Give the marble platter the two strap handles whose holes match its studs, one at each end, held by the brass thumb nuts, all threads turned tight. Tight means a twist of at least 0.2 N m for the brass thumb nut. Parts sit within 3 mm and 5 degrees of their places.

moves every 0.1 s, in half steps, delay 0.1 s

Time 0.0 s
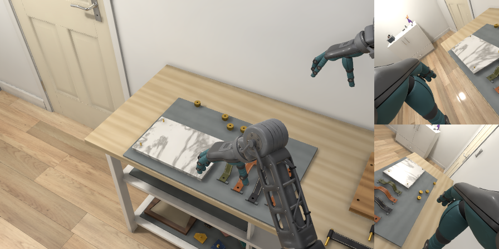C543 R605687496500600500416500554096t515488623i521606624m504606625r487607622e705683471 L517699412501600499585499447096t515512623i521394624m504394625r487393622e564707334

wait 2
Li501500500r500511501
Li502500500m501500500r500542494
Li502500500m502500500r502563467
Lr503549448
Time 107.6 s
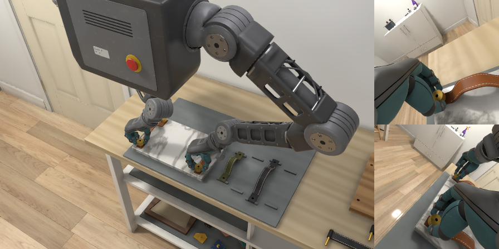C543 R499759471500600499412500548022t515528624i524565626m506565626r490543556e576662411 L442759503499600500591500459022t517473624i523436625m506435625r490458556e430678565

R501500503503452499500t500496500 L502500501500436500500
R501500503500426500500t500498500i500503500r500500501 L501500503500410500500i500499500
R499502502500408500500m500501499r500499505 L499500502500396500500
R498502499500392500500 L498500499499386497500
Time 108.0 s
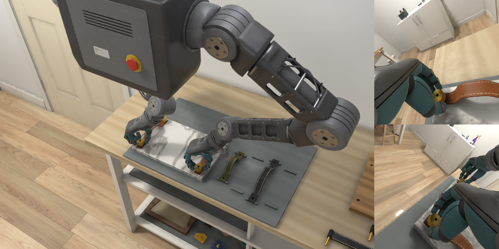C543 R499759472500600501401500513029t515525624i524569626m506569626r490543556e581664424 L443758503499600500600501505027t517475624i524433625m506433625r490458556e416678567

R496500498497380501500r500499505 L497500501499378497500t499500500i500499500m500498500r500501503
R497498501497376501500r500499505 L496500503499376497500t499501500i500498500r500501505
R499500502500374500500r500499505 L499500502498374499500t498501500r500501505
R498500499500374500500r500499503 L498500499499374497500r500501506
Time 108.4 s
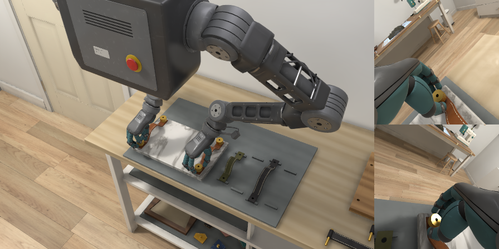C543 R498759472500600501423500436030t515525624i524570626m506570625r490541564e579672447 L442758504500600500561500579029t516475624i524432625m506431625r490459560e391674567

R498500499498374499500 L498500499499374497500r500501505
R497500501499374497500 L498500499499376497500
R499500502499374497500e438516617 L501500498499378497500
R500500500499376497500 L500500496499388497500
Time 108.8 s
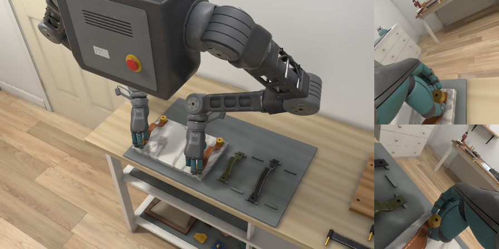C543 R498759472499600501501501400030t515525624i524570626m506570625r490540566e569677471 L442759504500600500476500597029t515476624i524431625m506431625r490460565e368664560

R499500502499380497500 L499498497499400497500
R498500499500386500500 L500498496500414496500
R498500499500392500500t500503500i500495499m500497500 L501498494502424496500t500497500i500503500m500504500e446488430
R500500500500408500500t500504500i500494499m500496500 L501500494501440498500t500496500i500504500m500505500
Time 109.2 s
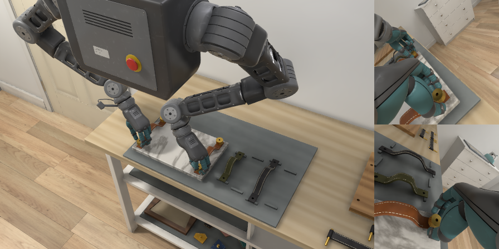C543 R497759472499600500575501434030t515525624i524569626m506570625r490540566e556677488 L442758503500600500420500560029t515476624i524431625m506431625r490460566e355660548

R500500500501426498500t500504500i500495500m500496500 L502498496501454498500t500496500i500504500m500505500
R500498500501456498500t500504500i500496500m500496500 L501500498501472498500t500496500i500505500m500501500
Rt499499500i500496500m500495500 Lt500501500i500502500m500501499
R500500500498498499500t500501500i499499500m500499500 Lt500497499m500504498
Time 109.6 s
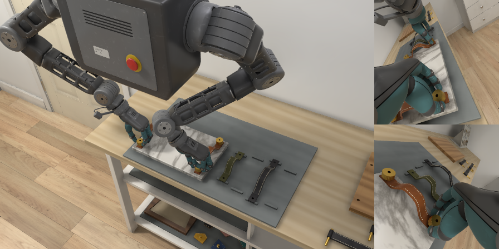C543 R497758472500600500596500473021t516528624i524563625m506565626r490540566e550675494 L442758503501600500406501535022t515472624i524436626m506434626r490460566e351659539

Rt500506498i499498499m500498498r500500499 Lt501492498i499502499m500506498r500500498
Rt500509498r500500497 Lt501492498m500504499r500500497
R500500500500502500500i500498499m500497499 Li500503499m500505499r500500497
R500500500500520500500t500508498i500496499m500496499r500500497 L500500500500512500500t500494499i500503499r500500497
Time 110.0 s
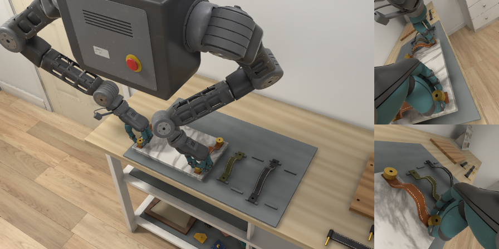C543 R497759472500600500596500473020t516529624i524563625m506565625r490540564e550676494 L442758503501600500406501535020t515471624i523436625m506435625r490460563e351660539

R500500500500544500500r500500497 L500500500500528500500r500500497
R500500500500574500500i499496499 L499500502499548502500r500500497e532502564
R501500498502598501500m500495498r500500497 L499500502499562502500e538506562
R501500498500610500500t502508498 L500500500500576500500t499492498i499504499m500505498r500499497
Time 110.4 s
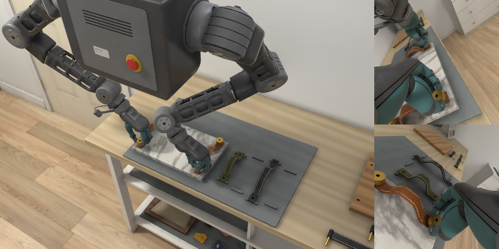C543 R497759472500600500579500439019t515529624i524563625m506565625r490540560e557677486 L442758503501600500417500556020t516471624i524436625m506436626r490460560e356660549

R501500498500612500500i499495499r500501497 L500500500500586500500t499491498i499505499m500506498
R500500500500614500500t501510498 L502500501501598503500t499490497e572528557
R501500498502618501500 L502500501501614503500r500499499
R500500500502620501500m500495498r500501499 L502500501499624502500
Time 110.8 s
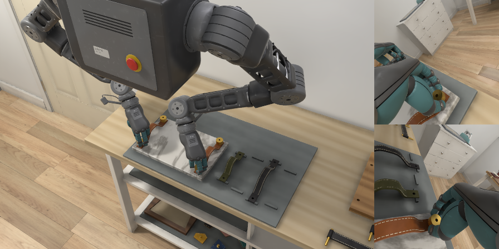C543 R498759472500600500510500401019t515530624i524563625m506565625r490541557e570677468 L442758503501600500467500594020t516471624i524436625m506436625r490459557e370665561

R500500500500622500500 L503500499499626502500r500499499
R500500500499622502500 L503500499499626502500
R500500500502622501500 L503500499501628503500
R498500499502624501500 L503500499501628503500
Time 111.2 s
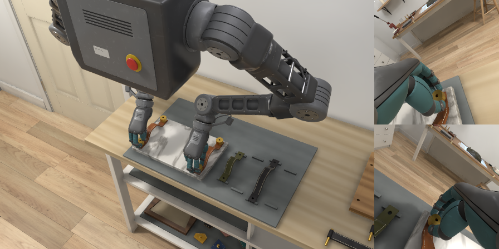C543 R498759472500600499430500428019t515530624i524563625m506565625r490542556e579671444 L442758503501600499553501585020t516471624i523437625m506436625r490458556e393674566

R498500499502624501500 L504500497501628503500e636526507
R500500500500618500500 L504500497502624501500
R500500500500610500500 L502500496502620501500
R499500502502596501500t501506499i499496499m500496499r500501500 L502500496502612501500t499493498i500503499m500503498r500499500
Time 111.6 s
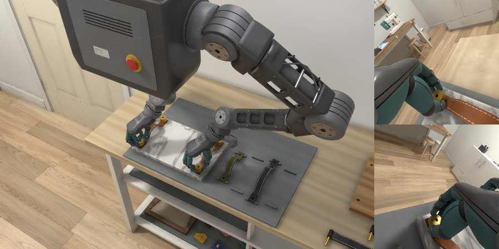C543 R499759471501600499400501506019t515530624i524563625m506565625r490542556e581663422 L442759504500600499599500513020t516471624i524437625m506436625r490458556e418678567

R499500502502574501500t500501500i500499500m500499500r500501500 L502500496502594501500t500498500i500501500m500501500r500499500
R499500502502544501500t500498500i500501500m500501500r500499500 L502500496502560501500t500501500i500498500m500498500r500501500
R499500502500504500500t500496500i500503500m500503500r500499500 L501500498500504500500t500503500i500496500m500496500r500501500
R501500503501466498500t500496500i500504500m500504500 L501500498500454500500t499503500
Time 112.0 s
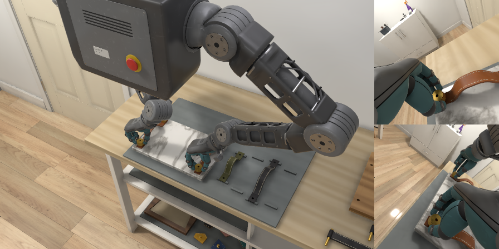C543 R499759471500600500412500548022t515528624i524565626m506566625r490542556e577662412 L442759503499600500591501459023t517473624i524435625m506435625r490458556e429679565

R501500503501436498500 L501500503500420500500
R500500500500416500500i500503500m500500499r500500501 L502500501501402498500t499501500i500498500m500498500r500501504
R500502500499398502500m500499500r500499505 L499500502499388497500r500501505
R497500501499384502500r500499505 L497500501499380497500r500501507
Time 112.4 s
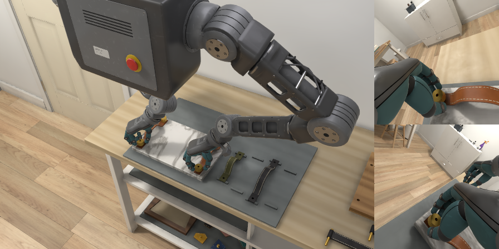C543 R499759471501600501400501503029t515525624i524569626m506569625r490542557e582665429 L443759503499600500599501517028t516475624i524432625m506431625r490459558e412678567

R497500501499378502500i499500500r500499506 L496500503498376499500t499501500r500501506
R497498501498376499500m500501500r500499505 L498500499498376499500
R498500499498374499500 L498500499499376497500r500500502
R497500501498374499500r500500502 L498500499499374497500
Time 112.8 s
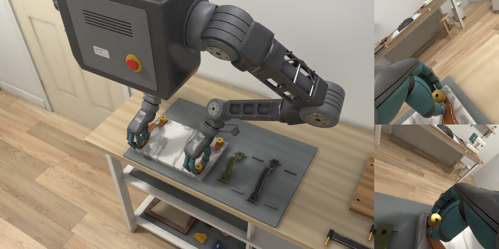C543 R498759472500600501432501426029t515525624i524569626m506569625r490540564e578672452 L442759503499600499550501587030t515476624i524431625m506431625r490460565e387673566

R497500501498374499500 L498500499499374497500
R499500502498376499500 L498500499499376497500
R500500500500376500500 L499500497499384497500
R498500499501380498500 L500498496499392497500
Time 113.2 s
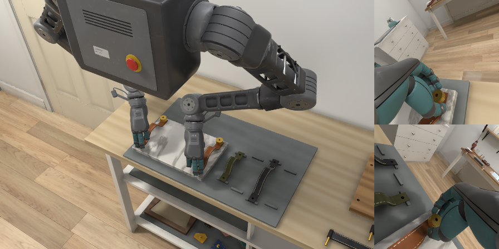C543 R498759472499600500514500401030t515525624i523569626m506570625r490540566e567676475 L442759504499600500464500593030t515476624i524431625m506431625r490460566e366663559

R498500499501384498500 L503498495500406496500
R497500501501388498500e439508554 L500498496502420496500e444486433
R500498500499400497500t500506500i500494500m500495500 L500498496501436498500t500496500i500505500m500505500
R499498497498418499500 L503498495499450497500
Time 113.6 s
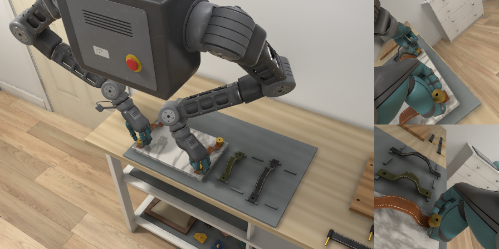C543 R497759472499600500582501443029t515525625i523569626m506570625r490540566e555677488 L442759504500600500416500554030t515476624i524431625m506431625r490460566e354660546

R499500502500444500500t500505500i500493500m500495500 L502500496501464498500t500496500i500505500m500505500
R500500500500472500500t500501500i500498500m500499500 Lt500496500i500505500m500500499
Rt500505499i500497499m500498499 Lt500501500i500501500m500501500
Rt500510497i499496498m500496498r500500497 Lt500496499i499501499m500503499
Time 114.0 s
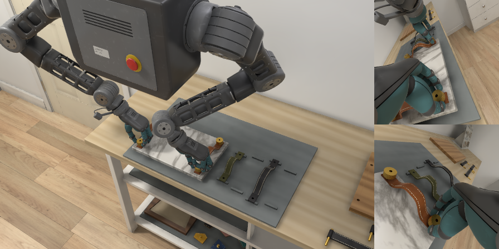C543 R497759472500600500597500474021t516528625i524563626m506566626r490540566e551676492 L442758503500600500406500535022t515472624i524436626m507434625r490460566e351660538

Rt500509497 L500500500500500500500t500493498i499503499m500506499r500500497
R500500500500512500500t500509498i499495499m500495499r500500497 L500500500500506500500i499504499m500505498
R500500500500536500500i500495499r500500497 L502500501500520500500t500493498r500500497
R500500500500564500500 L501500503500538500500r500500497
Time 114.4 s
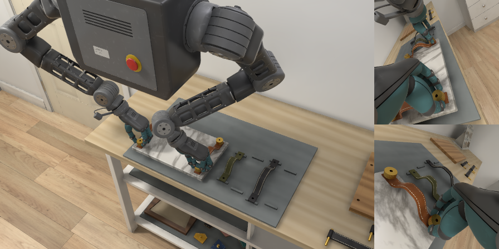C543 R497759472500600500595500468020t515529624i523563626m506565625r490540562e552677491 L442758503501600500407500538020t516471624i524436625m507435625r490460563e352660541

R500500500500588500500r500500497 L499500502500558500500e537504568
R500500500500604500500 L499500502500572500500t499491498i499504499m499504499r500500497
R501500498500612500500r500501497 L500500500500584500500t499491498i499505499m499505499r500499497e555516564
R501500498500614500500 L501500503499594502500t499490497i499505498m500506498
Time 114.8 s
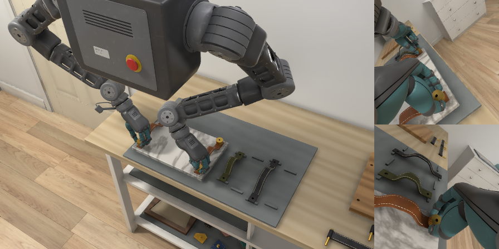C543 R498759472500600500556500417019t515530625i524563626m507566626r490541559e563678477 L442759503501600500431500572020t516471624i524436625m506435625r490459559e361661555

R501500498500616500500t501510497m500494497 L502500501499608502500i499506498r500499498
R500500500500620500500r500501499 L502500501499620502500
R500500500502622501500i499495498 L503500499499626502500r499499498
R501500498502622501500m499494498r499501499 L503498499501628503500
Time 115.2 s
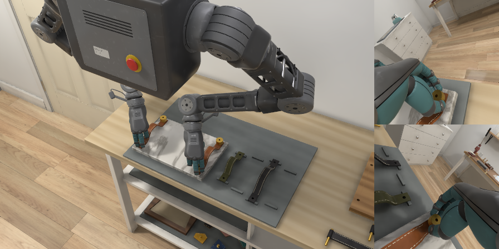C543 R498759472500600499476500403019t515530624i524563626m507566625r490542557e574676457 L442759503501600499502501600020t516471624i523437625m506436625r490458557e379669564

R499500497500622500500i498494498 L503498499501628503500
R498500499500624500500t501511497r500501499 L503500499501628503500
R498500499502624501500t502511497 L504500497499628502500
R500500500502622501500m500494498 L504498497500628500500e636518502
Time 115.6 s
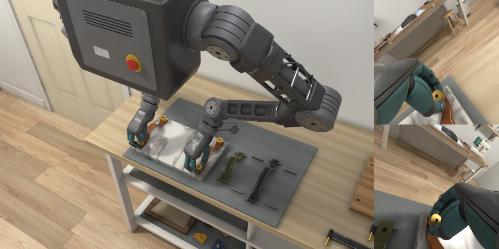C543 R499759471501600499410500457019t515530624i524563625m506565625r490543556e580669433 L442759504500600499579500561020t516471624i523437625m507436625r489457556e403677567

R499498502502614501500 L504498497502626501500t498490498i500504499m500504499r500499500
R499498502502606501500t501509498i499495499m500495498 L504500497502620501500t498491498
R499500502502584501500t500503499i500498499m500498499 L502500496501602503500t499497500i500501500m500502500r501500500
R499498502502558501500t499499500i500501500m500501500 L502500496501576503500t500501500i499499500m500499500r500501500
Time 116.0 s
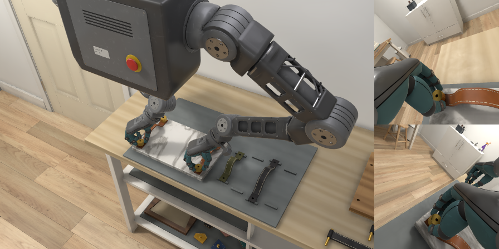C543 R499759471500600500406500534019t515530624i524563625m506565625r490543555e578662414 L442759504500600499598500480020t516471624i524437625m507436625r489457556e426678565

R501498503500516500500t500497500i500503500m500503500 L502500496502524501500t500503500i499497500m500497500
R500500500500476500500t500496500i499504500m500504500 L501500498500470500500t500503499
R501502503500440500500i500503500 L501500503498426499500
R499502502500418500500i500503500m500501500r500500501 L499500502498402499500t500501500
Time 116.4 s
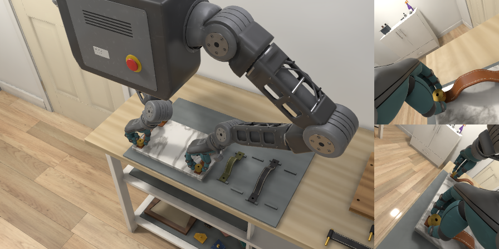C543 R499759471500600500407500537027t515526624i524567625m506569625r490543555e579663417 L443759503499600500597501475026t517474624i523433625m507433625r489458556e424679566

R499500502500400500500t500499500r500498505 L497500501500388500500
R498500499500386500500r500499505e503536600 L497500501500380500500t500499500
R500500500499378502500r500499505 L497500501499376497500i500498500m500498500r500501502
R497498501497374501500r500499505 L497500501499376497500t499500501r500501505
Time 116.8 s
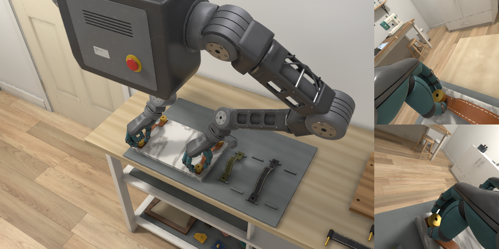C543 R499759472500600501406501466029t515525624i524569625m506569625r490542560e581669437 L443759503499600500585501553026t517475624i523433625m507433625r489458556e402676567

R497498501498374499500r500499504 L498500499499376497500t499501501r501501505
R500500500498374499500r500499503 L500500500499374497500r501501506
R500500500498374499500r500499502 L498500499499374497500r500501505
R500500500498374499500 L498500499499374497500t499500500r500501504
